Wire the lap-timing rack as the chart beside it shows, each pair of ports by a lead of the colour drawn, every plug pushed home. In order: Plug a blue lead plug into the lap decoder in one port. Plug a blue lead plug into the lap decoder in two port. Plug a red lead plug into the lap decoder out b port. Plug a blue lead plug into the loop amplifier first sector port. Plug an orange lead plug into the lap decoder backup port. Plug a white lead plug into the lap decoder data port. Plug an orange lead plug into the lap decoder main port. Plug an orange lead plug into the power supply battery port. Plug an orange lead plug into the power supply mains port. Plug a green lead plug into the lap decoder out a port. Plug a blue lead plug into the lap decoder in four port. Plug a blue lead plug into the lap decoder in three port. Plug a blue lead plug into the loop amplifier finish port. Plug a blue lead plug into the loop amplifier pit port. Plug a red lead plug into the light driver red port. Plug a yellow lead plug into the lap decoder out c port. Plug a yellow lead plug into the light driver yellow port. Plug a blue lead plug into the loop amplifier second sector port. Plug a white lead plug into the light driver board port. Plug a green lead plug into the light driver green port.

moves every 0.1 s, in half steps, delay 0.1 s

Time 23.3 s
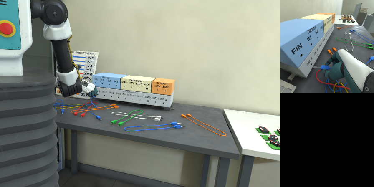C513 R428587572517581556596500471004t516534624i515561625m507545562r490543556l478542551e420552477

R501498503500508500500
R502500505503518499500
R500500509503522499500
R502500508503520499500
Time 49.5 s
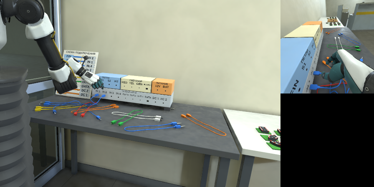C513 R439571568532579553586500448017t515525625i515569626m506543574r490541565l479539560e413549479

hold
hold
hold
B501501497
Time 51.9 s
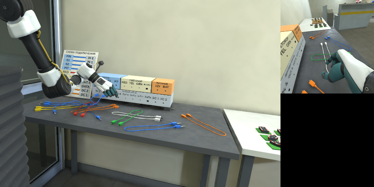C513 R466577540544579543570500428017t515525625i515569626m506543574r490540566l479539560e410550461

R475542543500486500500
R477538540500486500500
R485522524
R492504507
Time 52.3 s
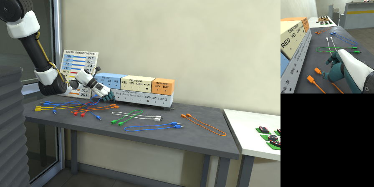C513 R461586550540579547576499435017t515525625i515569626m506543574r490540566l479539560e404549467

hold
R499496497
R501498498
R512508507502496501500
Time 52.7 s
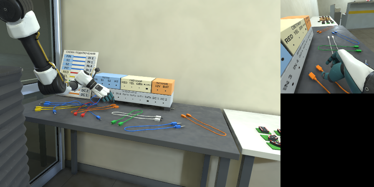C513 R460588552539579548578500437017t515525625i515569626m506543574r490540566l479539560e404549467

R525518513502494501500
R531522514501494498500
R528522515501494498500
R520526513
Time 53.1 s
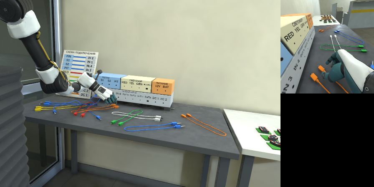C513 R464592554537579549580500440017t515525625i515569626m506543574r490540566l479539560e406548469

R512526511
R504524505
R500518500
hold
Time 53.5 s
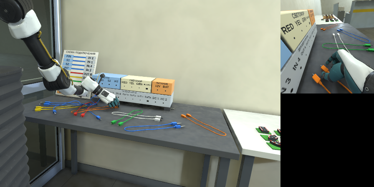C513 R468598557537578550581500441017t515525625i515569626m506543574r490540566l479539560e406545473

R498500499
Rt499500499
hold
Rt499506500i500493500
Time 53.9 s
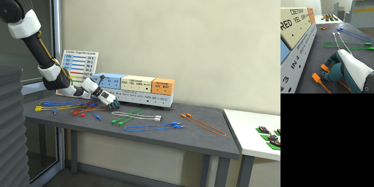C513 R468600557537578550581500441016t516525624i515569626m506543574r490540566l479539560e406545474

Rt499504500
Rt499504500i500493499
Rt500505500i501492500
Ri501494500
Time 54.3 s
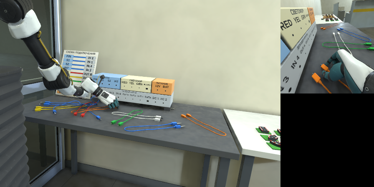C513 R468600557537578550581500441009t516529625i515562626m506543575r490540566l479539560e406545474

Rt499502500
R499498497t500507498i501493497m500500499l500500499
Rt500514495i502486494m500500497r500500497l501500497
Rt501519493i503482492
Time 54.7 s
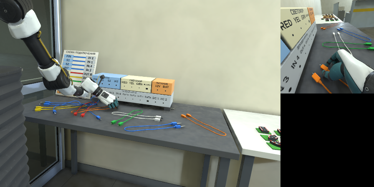C513 R467600557536578550581500441006t516530625i516559626m506543574r490540566l479539559e406545474

Rt500516495i502486495m500500497r500500497l501501497
Rt500510497i501492497m500500497r500500497l501500497
Rt500507498i501494498m500500497r500500497l500500498
Ri501493498m500500497r500500497l500500498
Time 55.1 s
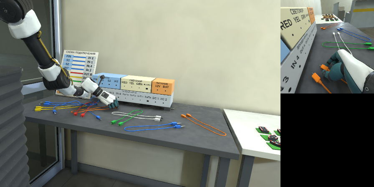C513 R468600557536578550581500441005t516531624i516559625m506544570r490540561l479539555e406545474

Rm500500497r500500497l500500498
R498474495500498500500t500509498i501491497m500500497l500501498
R498434487500496500500m500500497r500501498l500501498
R498406474501494498500m500500497
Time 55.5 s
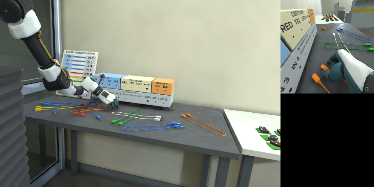C513 R468597557536579550581500442005t515531624i516559625m507544566r491540558l479540553e406545473

R496406452504492497500t502510497i502490497l500501499
R496414436506490497500t502513496i502488496m500501498r499501499
R496414432506488497500t502515495i502486494l500501499
R498414428506488497500t503516495i503483494r499501499
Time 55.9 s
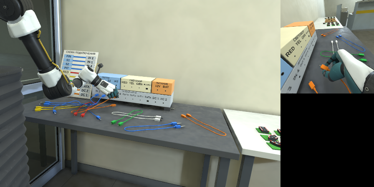C513 R467578547534576555585501447005t515532624i516559625m507545563r490541557l478541551e413551458

R500424420507490495500t503518494i504481493r500502499
R499436413507492495500t503520493i504480492
R499446404506494497500
R495454400505496496500
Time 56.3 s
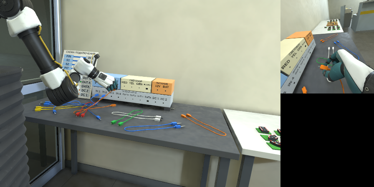C513 R466565532532573561588500453004t515533624i520558626m507545563r490543556l478542551e425550438

R482468397504496497500t506518494i498480491
R469480402503498499500
R456490404t508518494i494480490
R448502406t510517494i491480490
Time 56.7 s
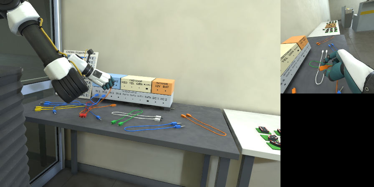C513 R463558511531570564590500456000t513535623i530554625m507545563r490543556l478542551e440539416

R444518409
R446534414496502500500t511520493i501482492
R457552425492502502500t506521492i503484493
R469568436490504506500t501518494i502486495
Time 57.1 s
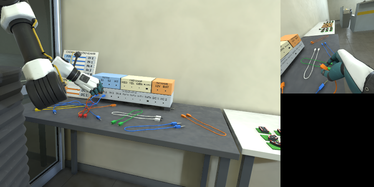C513 R451563490532572562589500455004t522532624i516557625m507545563r490543556l478542551e428540397

R483582448487506507500t497511497i501491497m500500499
R497590462487510507500t495507498i501492497
R519594485487514507500
R534590505492518507500
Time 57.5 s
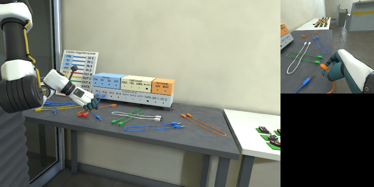C513 R448579480531577555587500451005t519532624i516559626m507545562r490543556l478542551e415541387

R538580518496520503500t501511497i502489496
R531564523500518500500t501513496i502487495m500500501
R519542519502512496500t502515495i503485494
R508524511504506497500t502518494i503483493
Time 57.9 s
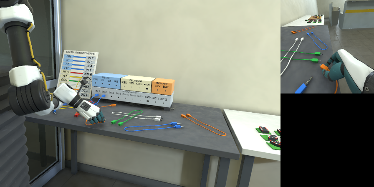C513 R457597483537579548579500439005t517532624i516558625m507545563r490543556l478542551e416546396

hold
R499500502t500511496i501489496m500500499
Rt500508498i501492498
hold
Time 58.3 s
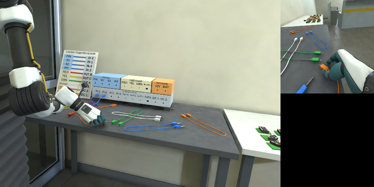C513 R457599483538578549578501438005t517532624i516558625m507545562r490543556l478542551e415548398

hold
R500498500t500507498i501492497
R501498498t500503499i500496499
Rt500499500i500501500
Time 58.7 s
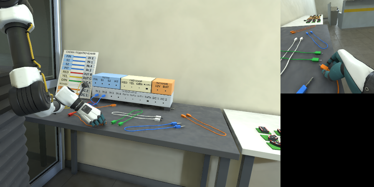C513 R458600483538578549578501438005t517532624i516559625m507545562r490543556l478542551e415547398

Rt500498500i500503500
Rt500496500i499505500
Rt499493500i499509500m500500503r500499502l500499501
Rt499495500m500499504r500498506l501498506
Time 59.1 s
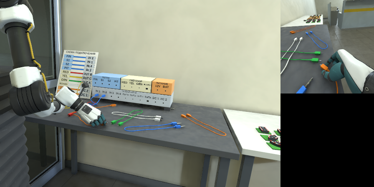C513 R458600483538578549578501438009t517529624i515562625m507545562r490543556l478542551e415547398

Rt499498500i500504500m500499508r500499504l500499504
Rt499500500m500499504r500497504l500499503
R499484506500494500500r500498504l500500502
R502460513498482499500m500499504
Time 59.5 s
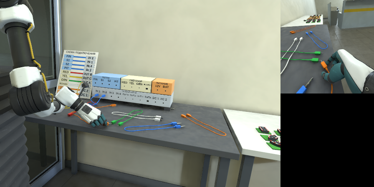C513 R458599483538578549579501438017t516524624i515569626m507543569r490540562l478540556e415547398

R510448537498470499500l501500502
R519458571497462501500r500501502
R523470601497458501500m499501502l500500502
R523480610497458501500
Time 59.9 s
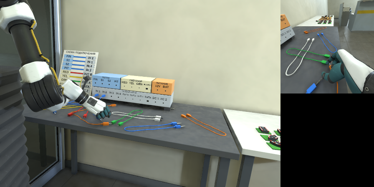C513 R460592491528579555589500454016t516524624i515569626m507542572r490540565l479540558e425543398

R519484612497456501500
R516488613496454500500l501499501
R510492612494450499500
R504496611493446501500
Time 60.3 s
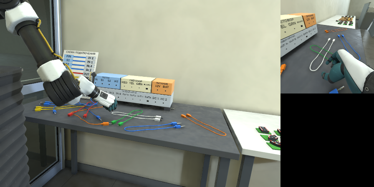C513 R464589517507581558599500488017t516524624i515569626m506543574r490540566l479539560e435541410

R496498605493442501500
R487500595492440498500
R476500578491440495500
R467500557491438495500
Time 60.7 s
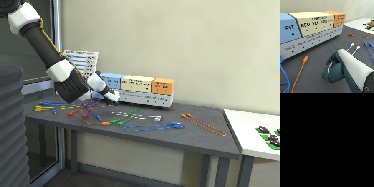C513 R463589538484584551595500530017t516525624i515569626m506543574r490540566l479539560e439541424

R460500537491438495500
R454500518492438494500
R450500500494438494500
R447500485496438495500
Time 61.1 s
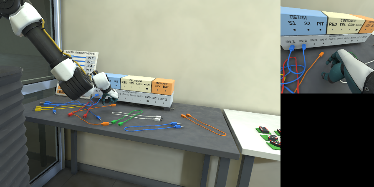C513 R454590544468588535573499568017t516525624i515569626m506543574r490540566l479539560e440540430

R449500473497438496500
R452500463499438497500
R460498456500438500500
R466498453498440504500
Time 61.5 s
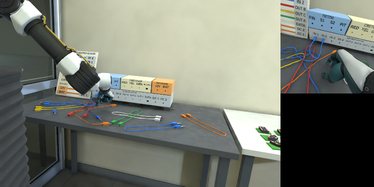C513 R444590538459590517536499593017t516525624i515569626m506543574r490540566l479539560e447534428

R475496453499444506500
R483496452500448509500
R490496456499452511500
R495496454496448512500
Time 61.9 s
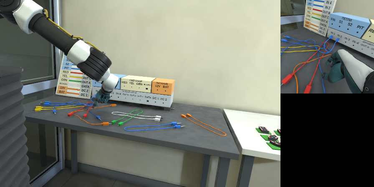C513 R439590529453588502502499600017t516525624i515569626m506543574r490540566l479539560e458521428

R500492450494442515500
R504490450493440517500
R509490450492440519500
R505492462491456516500
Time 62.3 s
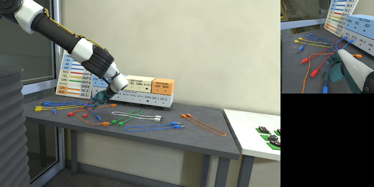C513 R440589519449583480464500593017t516525624i515569626m506543574r490540566l479539560e459519434

R499494481495478509500
hold
hold
hold
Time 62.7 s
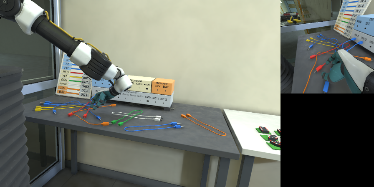C513 R440588514448579468446499584017t516525624i515569626m506543574r490540566l479539560e456522440

hold
hold
R499498497
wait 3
R485504499498482499500
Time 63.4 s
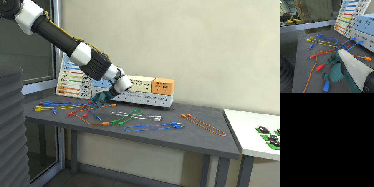C513 R441589513448579468446499584017t516525624i515569626m506543574r490540566l479539560e456522440

R470512500498464499500
R461514502498456499500
R461514502498454499500
R462514498498454499500
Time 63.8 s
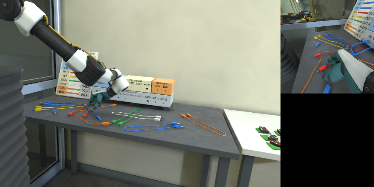C513 R436591513458579455427500569017t516525624i515569626m506543574r490540566l479539560e449530447

R464516499500458500500
R476520498500472500500
R489524499
R497522496
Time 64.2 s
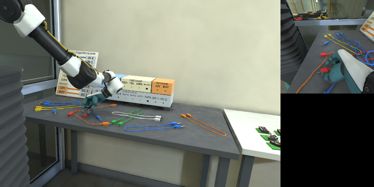C513 R430596512470578446413500549017t516525624i515569626m506543574r490540566l479539560e438536459

R495518497
R490510497501500498500
R488502496
R492498498
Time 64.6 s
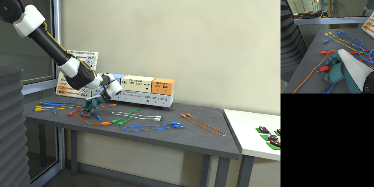C513 R429600512470579446413500549016t516525624i515569626m506543574r490540566l479539560e436537461

hold
Rt499501500
hold
Rt499505500i500495500
hold
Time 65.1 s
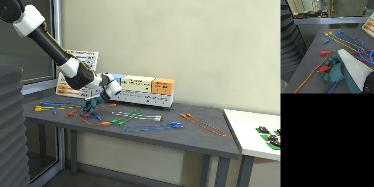C513 R429600512470579446413500549016t516525624i515568625m506543574r490540566l479539560e435538460

Rt499505500i500494500
Rt499504500i500494500
Rt499504500i500494500
Rt499505500i500493500
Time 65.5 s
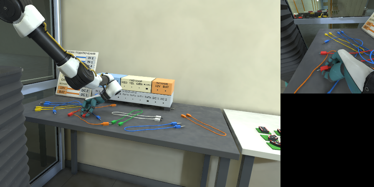C513 R429600512470579446413500549009t516529625i516563626m506543574r490540566l479539560e435538460

Rt500505499i501494498
R499500497t500512496i502488495m500500498r500500498l500500498
Rt501519493i503482492m500500497r500500497
Rt501519493m500500497r500500497l501500497
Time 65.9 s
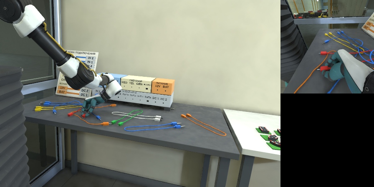C513 R429600512470579446413500549005t516531625i516559625m506543573r490540565l479539559e435537460

Rt500520493i503483493m500500497r500500497
Rm500500497r500500497l501501497
Rm500500497r500500497
Rt500519494i503483494m500500497r500500497l500500498
Rm500500497r500500497l500500498
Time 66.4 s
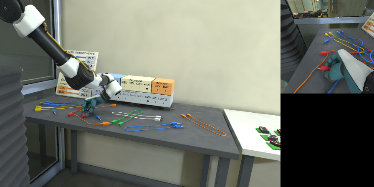C513 R429600512470579446413500549004t517532624i516558625m506544568r490540560l479540555e435538460

R498490499t501522492i504480492m500500497l500500498
R500456500500502500500t501527489i505475489m500500497r500501498l500501498
R500420504500506500500t500524491i502477490m500500497
R493410510501520498500t501521492i500480491m500501498l500501499
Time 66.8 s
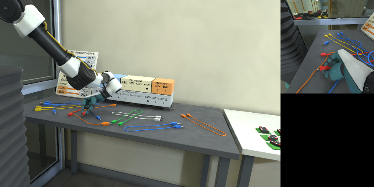C513 R429597513470579446413500549004t516532624i519558626m506544565r491540558l479540552e437537459

R479418514503534499500t502523491i503478490r499501499l500501499
R464434517503548499500t503526489i505475488
R449446523503558499500t503527489i505474488r499502499
R438452526501564498500l500501500
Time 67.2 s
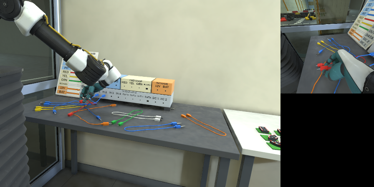C513 R425581516461580455426501567004t516533624i518558625m506545563r490541556l478541551e450529446

R435452529501564498500
R442454528503560499500
R449456527503558499500
R460460528501558503500
